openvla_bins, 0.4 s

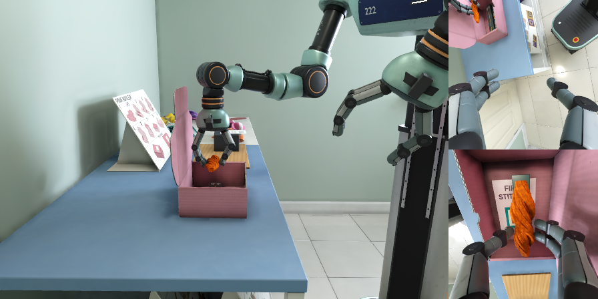R -30 30 947, 0 97 24, -100 -1 4, 33, tips 0 -24 145, 12 26 146, -12 26 146. L 231 -14 540, -35 73 59, 84 52 -13, 79, tips 0 48 145, 12 -48 146, -12 -48 146. Base. Camera 373, 0 -97 -24

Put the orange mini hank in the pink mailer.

128 147 133 128 127 128 37 128 128 128 128 128 128 128 128 128 128 128 128 128 128 128 160 128 128 128 128 128 128 128 128 128 128 128 128
